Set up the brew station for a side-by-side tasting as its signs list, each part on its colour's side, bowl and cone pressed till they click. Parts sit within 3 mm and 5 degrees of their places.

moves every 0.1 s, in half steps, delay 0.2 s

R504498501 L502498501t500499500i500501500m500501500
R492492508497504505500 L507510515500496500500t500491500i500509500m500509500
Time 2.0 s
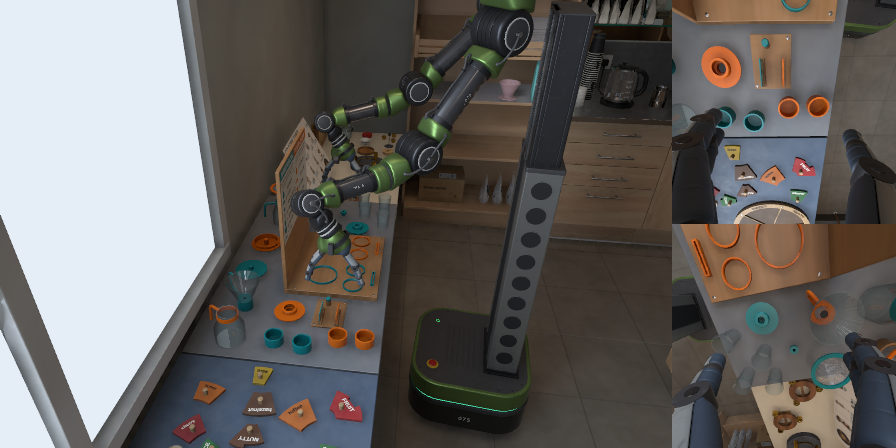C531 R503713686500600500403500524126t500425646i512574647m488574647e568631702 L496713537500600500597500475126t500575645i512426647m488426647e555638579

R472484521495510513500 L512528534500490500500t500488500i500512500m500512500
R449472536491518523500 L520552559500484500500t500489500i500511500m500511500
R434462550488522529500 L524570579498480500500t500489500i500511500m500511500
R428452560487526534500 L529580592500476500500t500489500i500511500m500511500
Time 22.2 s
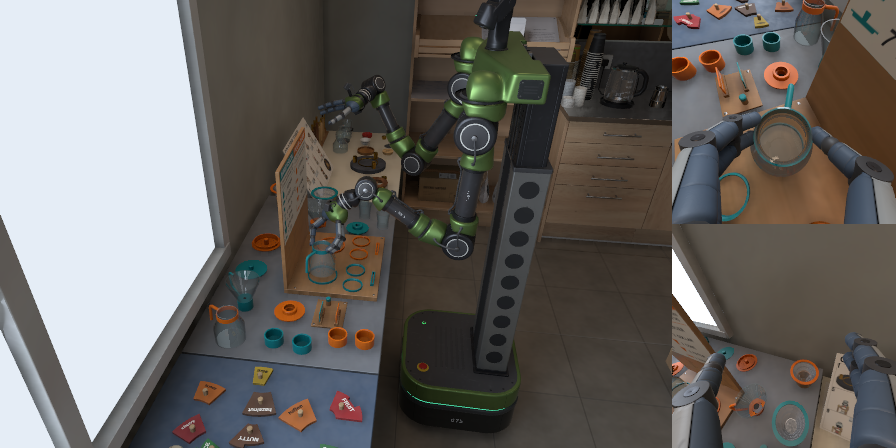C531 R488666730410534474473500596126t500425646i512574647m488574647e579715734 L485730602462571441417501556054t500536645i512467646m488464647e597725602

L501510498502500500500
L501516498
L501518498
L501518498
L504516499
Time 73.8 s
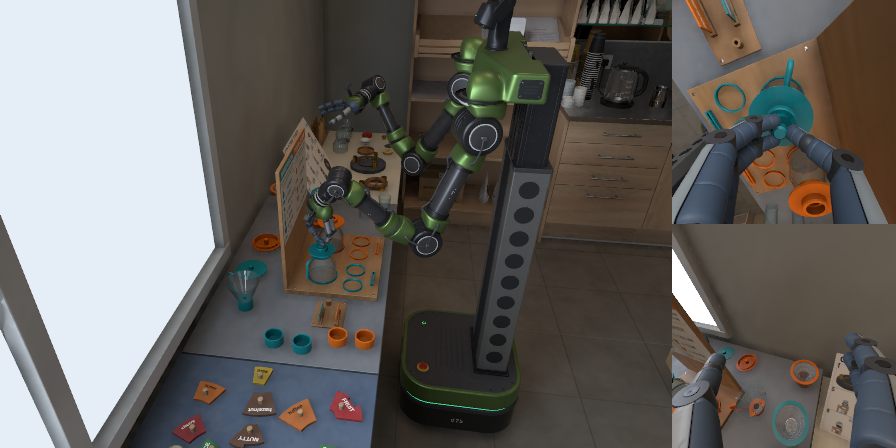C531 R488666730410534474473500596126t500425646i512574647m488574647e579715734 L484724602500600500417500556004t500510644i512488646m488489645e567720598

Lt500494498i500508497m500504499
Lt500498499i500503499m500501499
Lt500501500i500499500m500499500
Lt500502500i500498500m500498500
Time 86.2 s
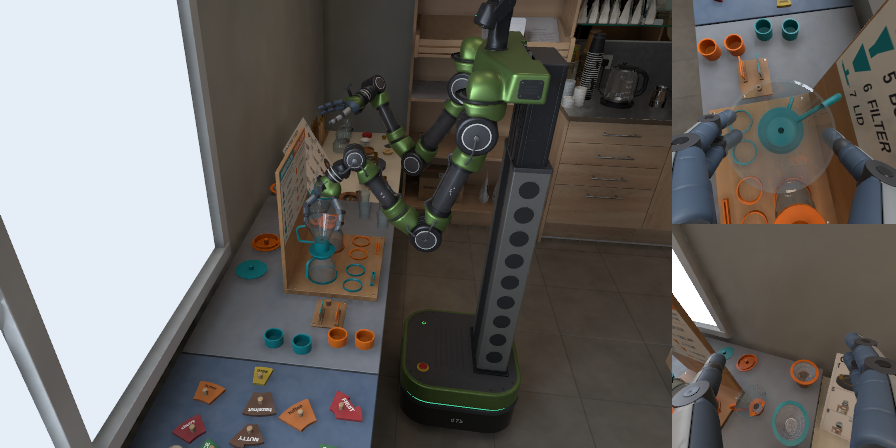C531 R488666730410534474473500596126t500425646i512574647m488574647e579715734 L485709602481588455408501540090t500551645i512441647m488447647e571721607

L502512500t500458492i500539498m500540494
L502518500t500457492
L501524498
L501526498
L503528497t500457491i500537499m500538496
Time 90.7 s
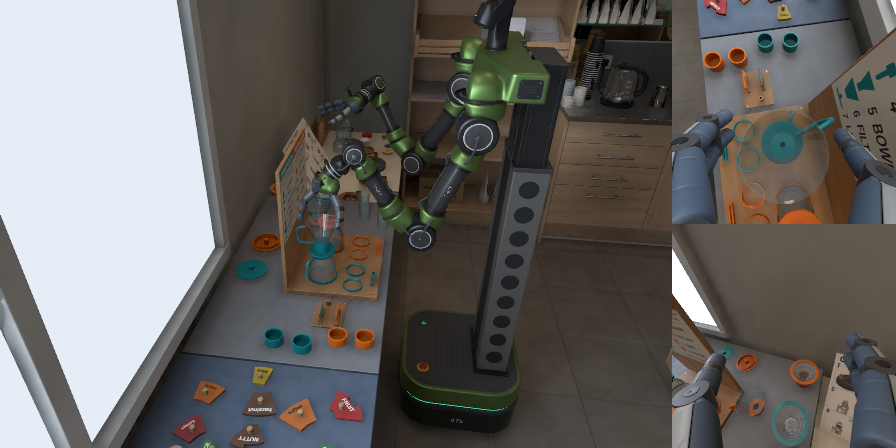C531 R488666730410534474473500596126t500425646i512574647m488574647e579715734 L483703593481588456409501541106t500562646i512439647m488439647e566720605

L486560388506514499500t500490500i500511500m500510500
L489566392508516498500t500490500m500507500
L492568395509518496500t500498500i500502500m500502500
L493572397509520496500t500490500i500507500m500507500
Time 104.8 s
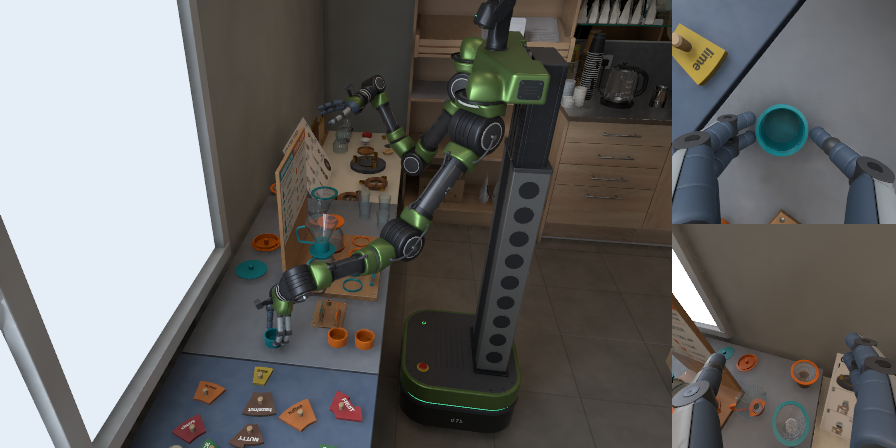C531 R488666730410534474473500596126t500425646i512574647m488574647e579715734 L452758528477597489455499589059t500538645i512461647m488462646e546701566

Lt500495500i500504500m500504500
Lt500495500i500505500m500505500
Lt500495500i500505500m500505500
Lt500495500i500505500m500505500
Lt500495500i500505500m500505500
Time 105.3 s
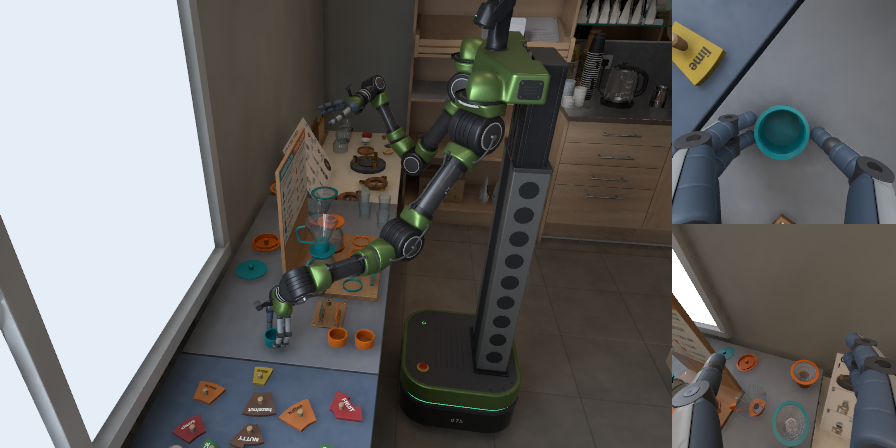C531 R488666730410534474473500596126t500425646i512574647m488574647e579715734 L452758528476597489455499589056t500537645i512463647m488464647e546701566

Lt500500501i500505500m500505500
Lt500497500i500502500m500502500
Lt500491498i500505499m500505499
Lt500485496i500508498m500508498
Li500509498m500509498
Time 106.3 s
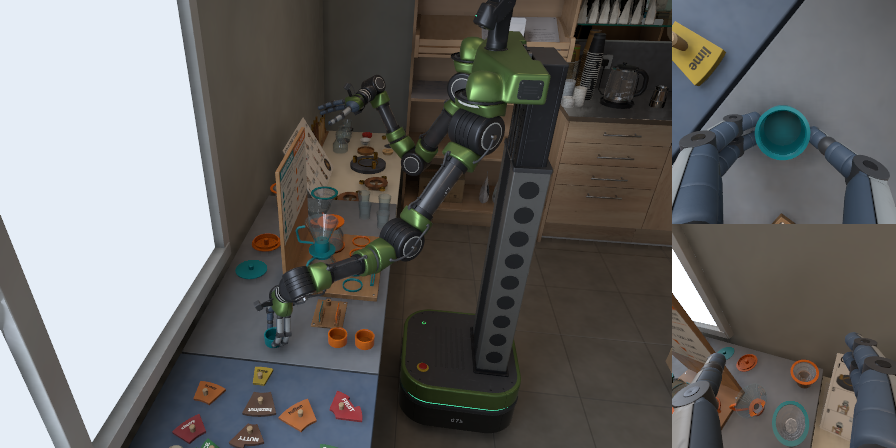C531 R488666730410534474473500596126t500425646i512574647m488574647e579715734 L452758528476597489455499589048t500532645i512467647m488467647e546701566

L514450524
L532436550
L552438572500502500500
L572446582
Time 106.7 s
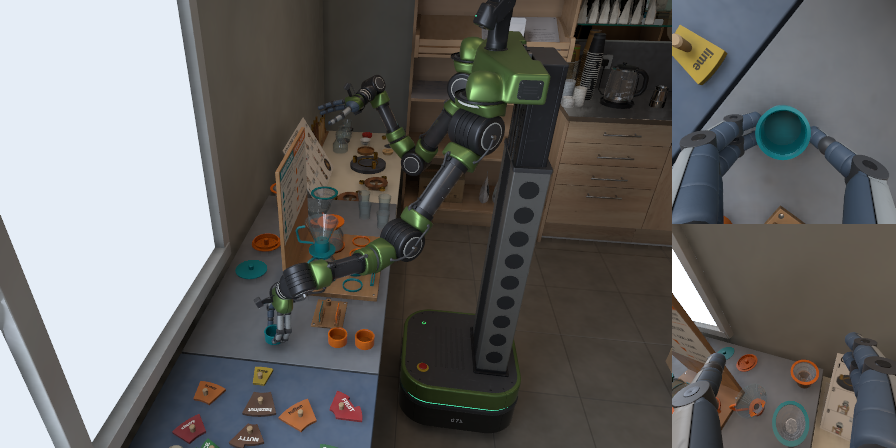C531 R488666730410534474473500596126t500425646i512574647m488574647e579715734 L453755530476597489456499590048t500533645i512467647m488468647e547702567

L584452581
L595460574
L601468571
L604476568
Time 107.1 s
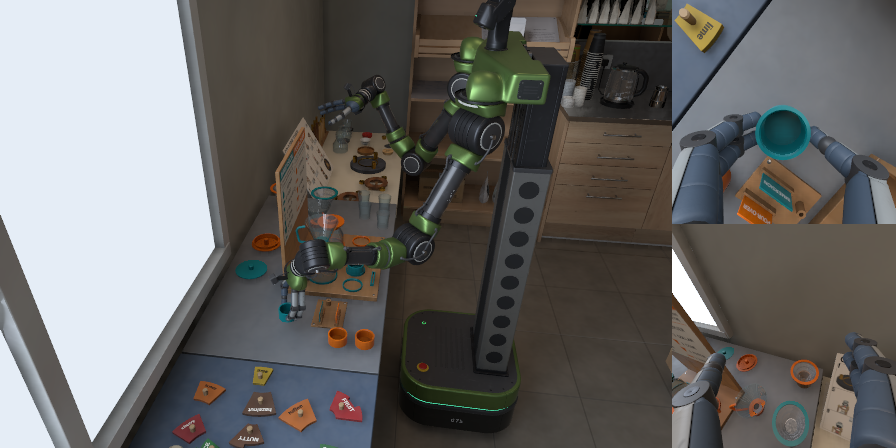C531 R488666730410534474473500596126t500425646i512574647m488574647e579715734 L462745541476596489456499590048t500533645i512467647m488468647e557712576

L604484570
L603492575
L600500579
L592506586
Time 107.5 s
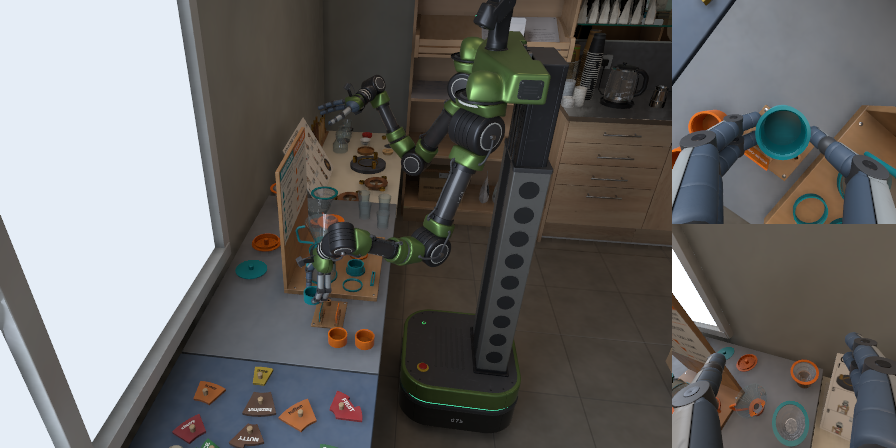C531 R488666730410534474473500596126t500425646i512574647m488574647e579715734 L482740555476596489456499590048t500533645i512467647m488468647e572720586

L585512591
L575520595
L569528595
L554536582500498500500
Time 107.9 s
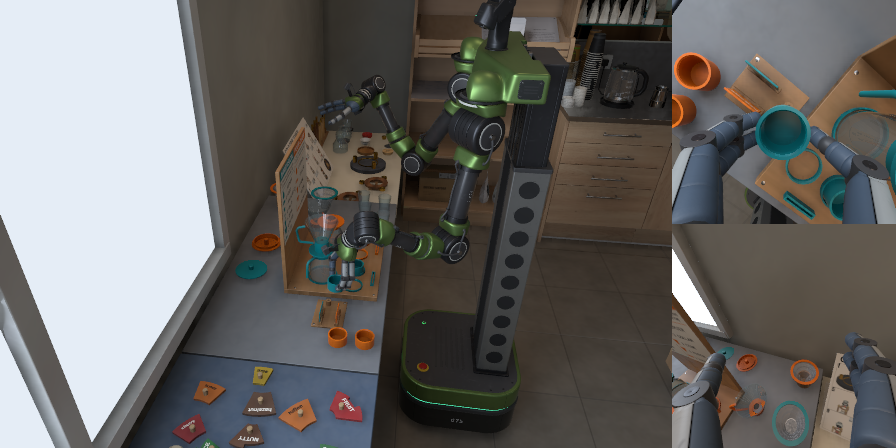C531 R488666730410534474473500596126t500425646i512574647m488574647e579715734 L499740571476596489457499590048t500533645i512467647m488468647e589725596

L537540563
L519530537
hold
L502504501
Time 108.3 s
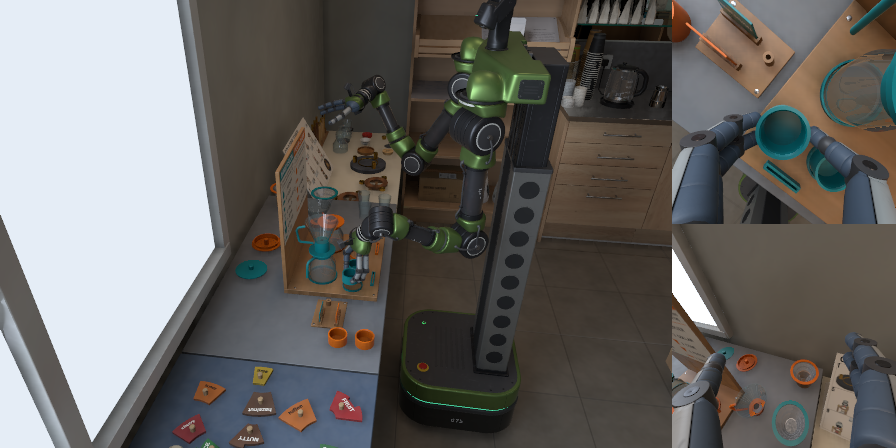C531 R488666730410534474473500596126t500425646i512574647m488574647e578715734 L510746586476596488456500590048t500533645i512467647m488468647e606725604

hold
hold
hold
hold
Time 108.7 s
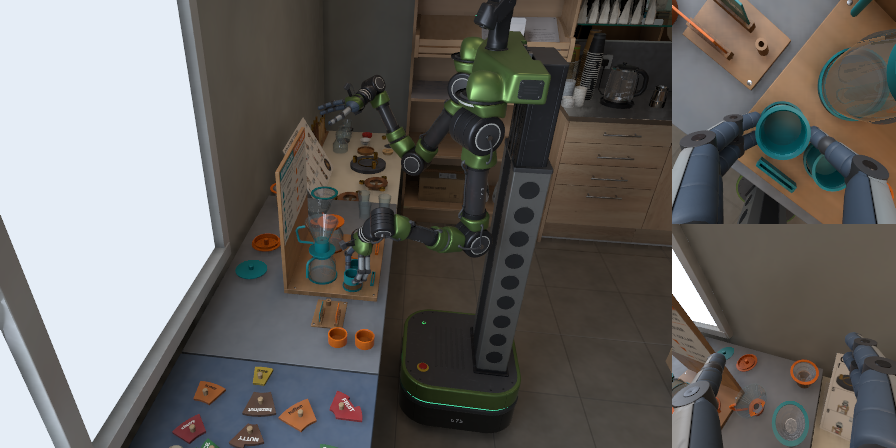C531 R488666730410534474473500596126t500425646i512574647m488574647e578715734 L510748588476596489456500590048t500533645i512467647m488468647e608725605

hold
L501500498
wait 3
L502506500499500496500
L502512501499500494500
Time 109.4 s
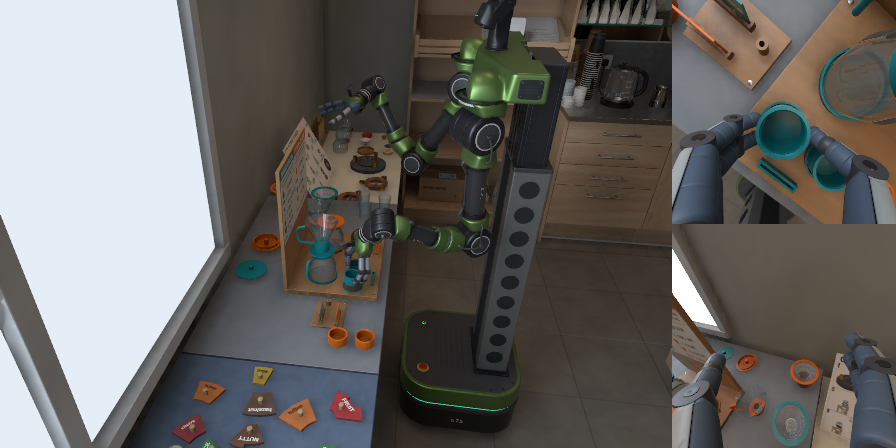C531 R488666730410534474473500596126t500425646i512574647m488574647e578715734 L510749587476596489456500590048t500533645i512467647m488468647e608725605

L500518502
L500518500
L502518500
L502518500
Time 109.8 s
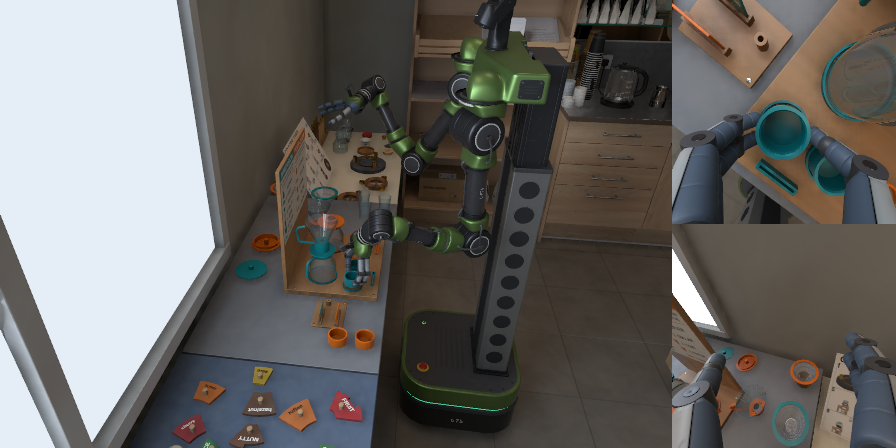C531 R488666730410534474473500596126t500425646i512574647m488574647e578715734 L510751588479597488456501590048t500533645i512467647m488468647e607725604

hold
hold
hold
Lt500490498i500508498m500508498
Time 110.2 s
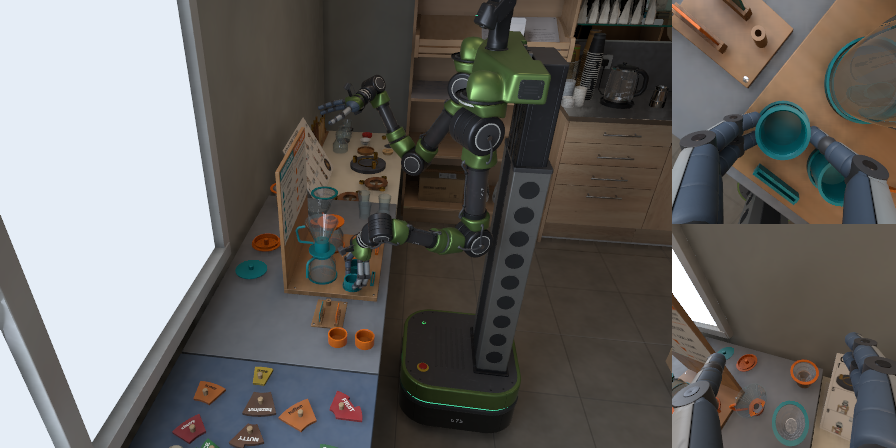C531 R488666730410534474473500596126t500425646i512574647m488574647e578715734 L510754588479597488456501590048t500533645i512467647m488468647e608725605

Lt500497500i500503500m500503500
Lt500501500i500499500m500499500
Lt500502500i500498500m500498500
Lt500503500i500497500m500497500
Lt500504500i500496500m500496500
L502500500t500508500i500493500m500493500
hold
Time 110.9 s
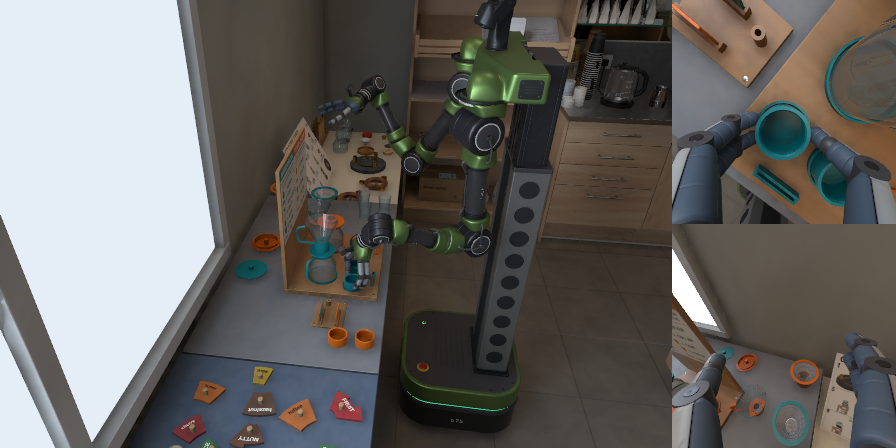C531 R488666730410534474473500596126t500425646i512574647m488574647e578715734 L510754588479597488456501590054t500536645i512464647m488465647e608725605

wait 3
Lm500499500
hold
hold
L506476501
L510456498
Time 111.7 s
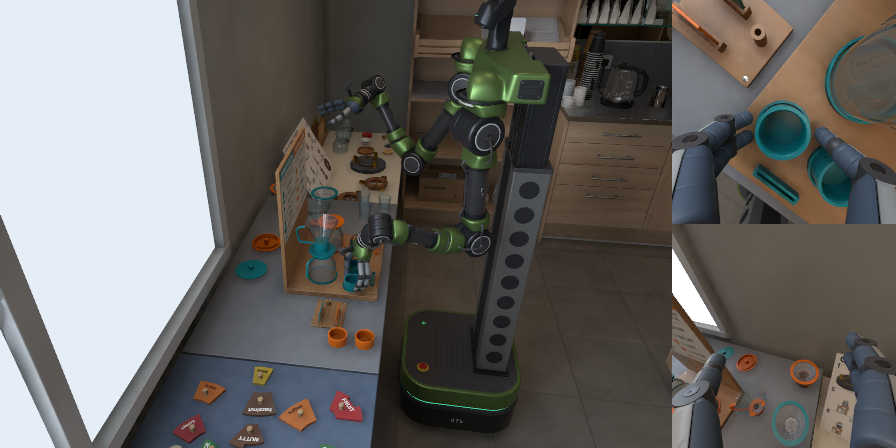C531 R488666730410534474473500596126t500425646i512574647m488574647e578715734 L510754588479597488456501590067t500543645i512458647m488458647e608725605

L513444476500498502500
L517448449499494502500t500503500i500497500m500497500
L519462414499490502500
L520476391499488504500m500497500
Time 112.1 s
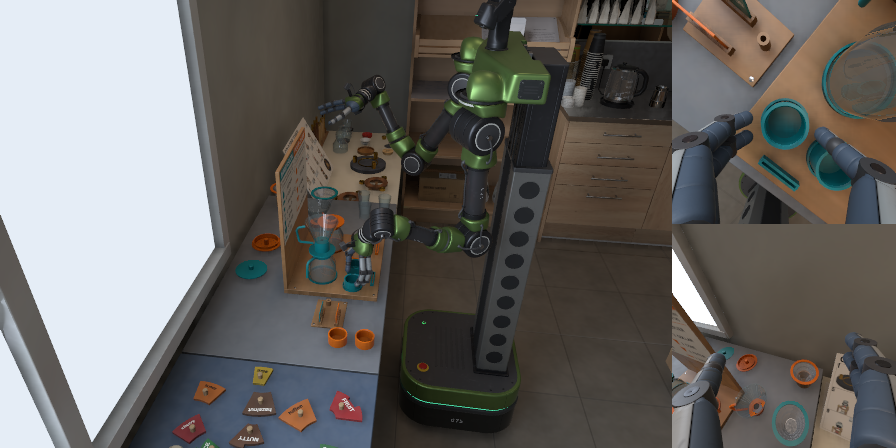C531 R488666730410534474473500596126t500425646i512574647m488574647e578715734 L512748587479597488455501590067t500543645i512458647m488458647e607725605

L521490378499486504500
L521496376499482502500
L521500376498478500500
L521502376498474500500
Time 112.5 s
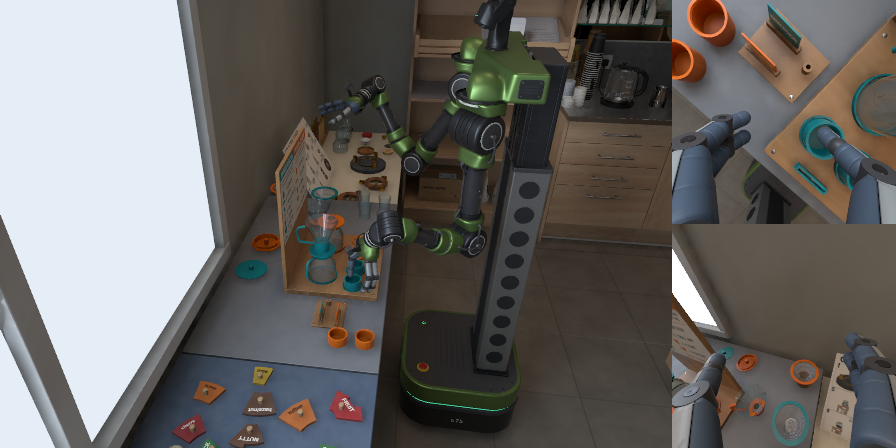C531 R488666730410534474473500596126t500425646i512574647m488574647e578715734 L515743569477596486449500586073t500545645i512456647m488455647e602725604

L521506376500472500500
L519508379501472498500
L516508392501478498500
L512506411501482498500
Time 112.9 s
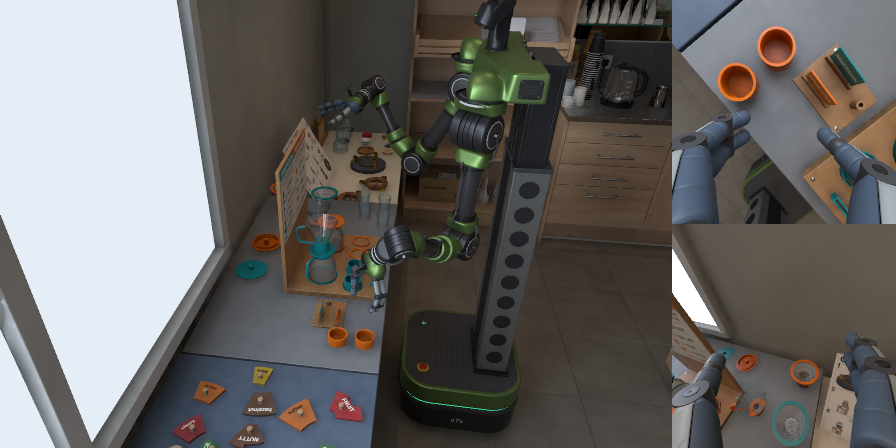C531 R488666730410534474473500596126t500425646i512574647m488574647e578715734 L518743546478596483437500578073t500546645i512456647m488455647e596725599

L508504445
hold
hold
L502498501
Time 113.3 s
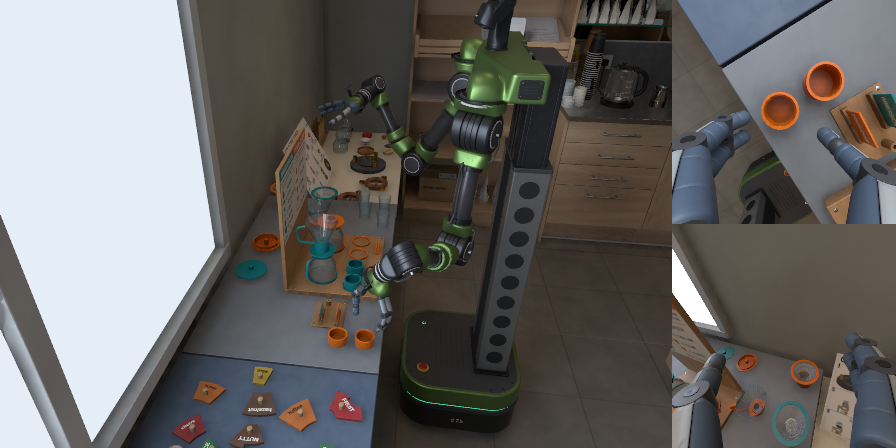C531 R488666730410534474473500596126t500425646i512574647m488574647e578715734 L520745529482597483428499570073t500546645i512456647m488455647e590724591

L502498501
L502502500t500495500i500504500m500504500
L497518497i500505500m500505500
L494534493498498500500
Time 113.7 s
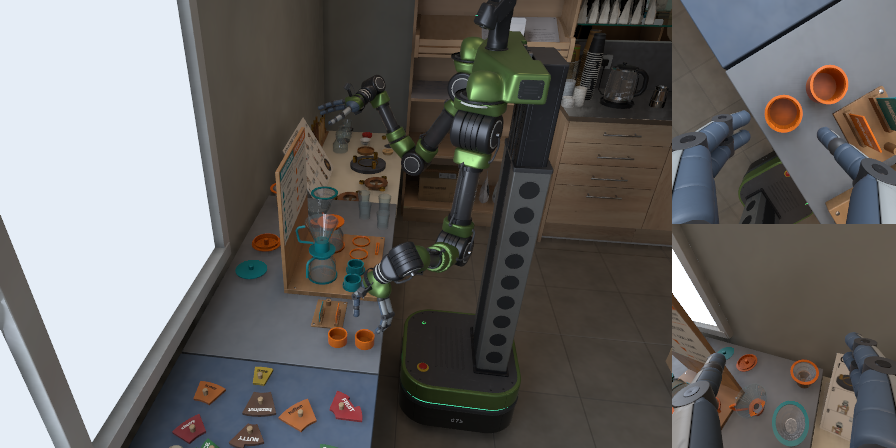C531 R488666730410534474473500596126t500425646i512574647m488574647e578715734 L520745529482597482428500569073t500546645i512456647m488455647e590724590

L492548492t500496500
L492552492t500499500i500501500m500501500
L492548494m500501500
L495540495
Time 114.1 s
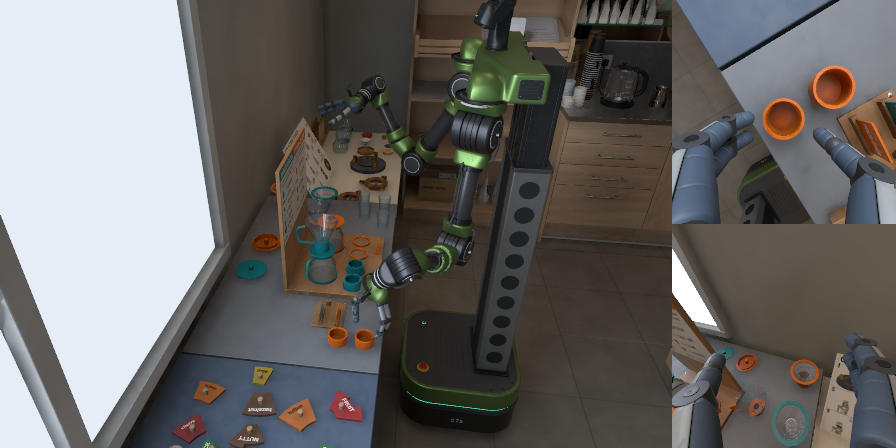C531 R488666730410534474473500596126t500425646i512574647m488574647e578715734 L519750528482597481428500569064t500541645i512460647m488460647e591725591

L500524498
hold
L502500500
Lt500496500i500504500m500504500
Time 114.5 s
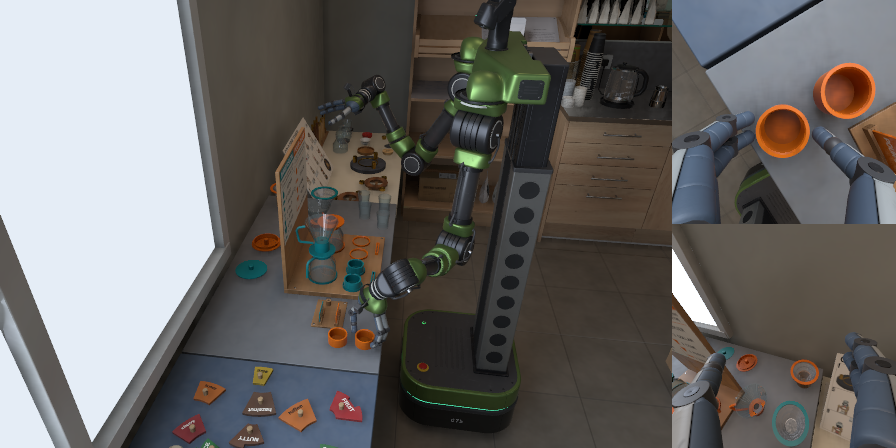C531 R488666730410534474473500596126t500425646i512574647m488574647e578715734 L518758527482597481427500569063t500540645i512460647m488460647e591725592

Lt500495500i500505500m500505500
Lt500495500i500505500m500505500
Lt500495500i500505500m500505500
Lt500495500i500505500m500505500
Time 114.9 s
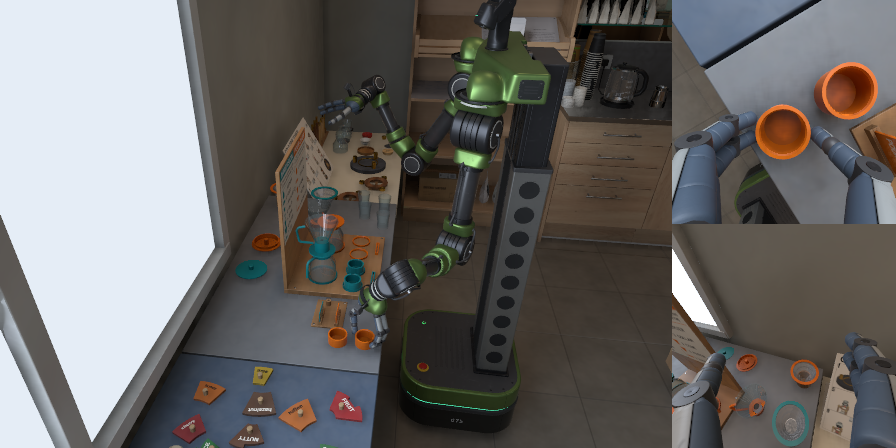C531 R488666730410534474473500596126t500425646i512574647m488574647e578715734 L518758527482597481427500569056t500537645i512463647m488463647e591725592

Lt500495500i500505500m500505500
Lt500498500i500502500m500502500
Lt500493499i500505499m500505499
Lt500488497i500509498m500509498
Lt500486497i500511498m500510498
Lt500486497i500512498m500511498
hold
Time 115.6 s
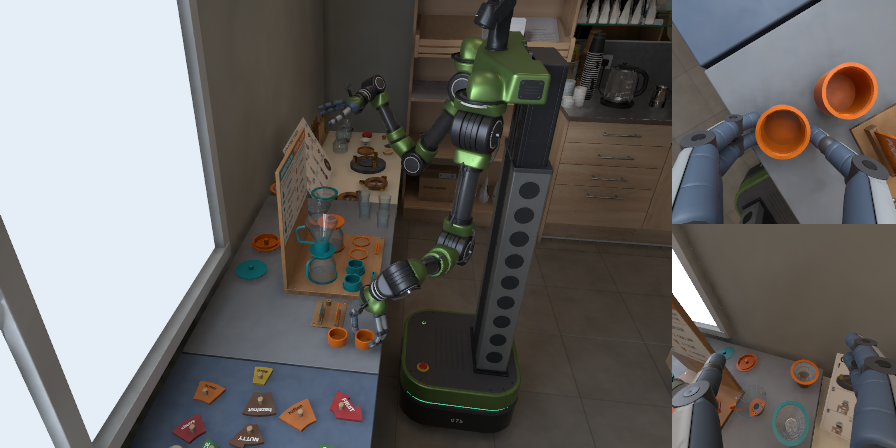C531 R488666730410534474473500596126t500425646i512574647m488574647e578715734 L518758527482597481427500569049t500533645i512467647m488467647e591725592

hold
L501470504500498500500
L499442515
L498424546500502500500
L500426578500508500500
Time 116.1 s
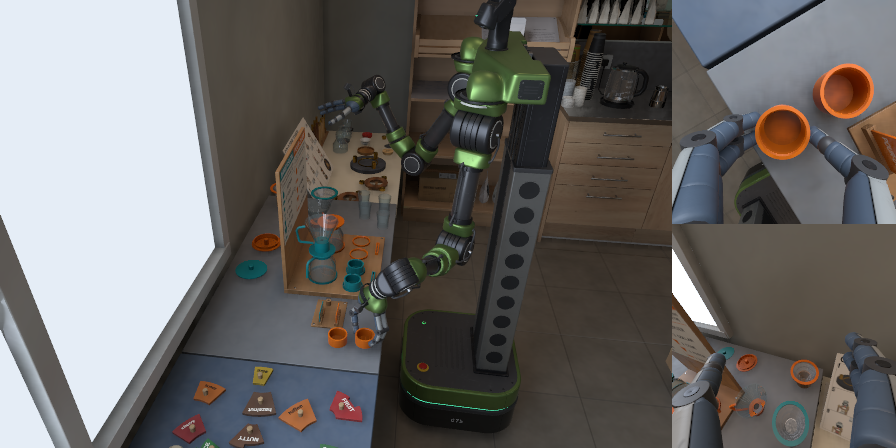C531 R488666730410534474473500596126t500425646i512574647m488574647e578715734 L518755527482597481427500568048t500532645i512467647m488467647e591725592

L502440606500516500500
L505454620500522500500
L506466626500528500500
L506472626500530500500
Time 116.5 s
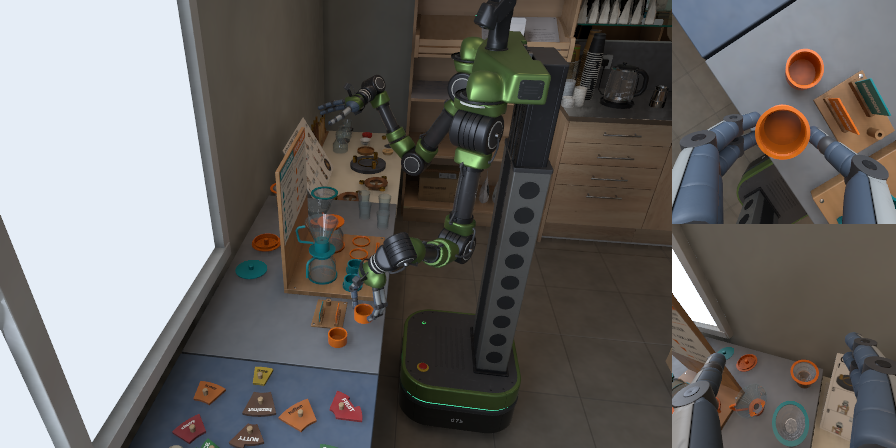C531 R488666730410534474473500596126t500425646i512574647m488574647e578715734 L517743541481596481431501573048t500532645i512467647m488467647e593725595

L509476627502532500500
L509478627502534500500
L509480627502534500500
L507482628502534501500
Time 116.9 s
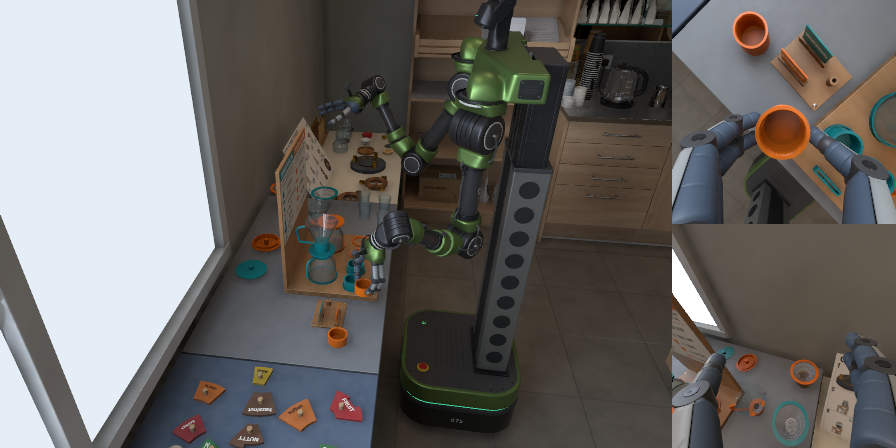C531 R488666730410534474473500596126t500425646i512574647m488574647e578715734 L518738565478596485446501584048t500532645i512467647m488467647e600725603

L507484630502536501500
L505488630502536501500
L503492629502536500500
L503498629502536500500
